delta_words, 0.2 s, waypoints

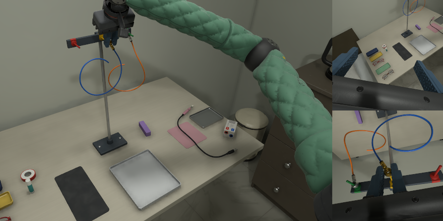R -160 349 828, -24 88 41, -81 5 -58, 15. L -283 206 164, -17 52 84, 93 36 -3, 110. Camera 1616, 3 59 80, 100 -5 0

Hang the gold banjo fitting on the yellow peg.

R left 5 away 6 tipaway 1 ccw 1 close 15 L right 0 tipaway 0
